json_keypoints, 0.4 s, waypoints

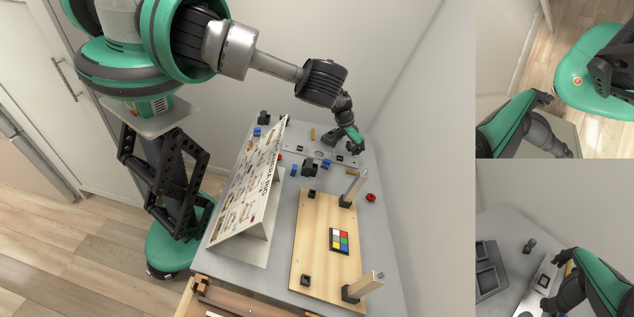R 503 -524 869, -3 9 -100, 36 -93 -10, 70, tips 15 4 124, 23 89 126, 6 89 125, -10 40 66, -22 39 60. L 70 270 516, -64 5 -76, -74 23 64, 96, tips 15 12 123, 21 -106 124, 4 -106 125, -13 -107 122, -28 -104 102. Base. Camera -311 -604 1484, 54 44 -72, 65 -76 3
{"right": {"points": [506.9, -535.4, 988.4, 487.1, -482.3, 873.4, 519.2, -566.3, 864.5], "thumb": [15.3, 3.9, 124.2], "index": [23.5, 89.3, 125.8], "middle": [6.3, 89.4, 125.2], "ring": [-9.8, 40.1, 65.8], "little": [-21.7, 39.1, 59.6]}, "left": {"points": [147.1, 264.0, 607.9, 27.1, 283.5, 553.2, 112.6, 257.2, 479.3], "thumb": [15.1, 12.1, 123.1], "index": [21.1, -105.7, 124.2], "middle": [4.0, -106.2, 125.3], "ring": [-12.5, -106.9, 121.6], "little": [-28.2, -104.4, 102.2]}, "base": [0.0, 0.0, 0.000]}

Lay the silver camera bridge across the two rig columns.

{"right": {"points": [500.6, -532.0, 963.3, 483.8, -486.8, 847.4, 509.9, -554.9, 840.3], "thumb": [15.3, 15.7, 124.2], "index": [23.5, 80.7, 125.8], "middle": [6.3, 79.2, 125.2], "ring": [-9.9, 40.2, 65.8], "little": [-21.1, 39.1, 60.4]}, "left": {"points": [147.0, 263.9, 607.9, 27.1, 283.5, 553.2, 112.5, 257.1, 479.3], "thumb": [15.0, 12.0, 123.1], "index": [21.1, -105.6, 124.2], "middle": [3.9, -106.2, 125.3]}}
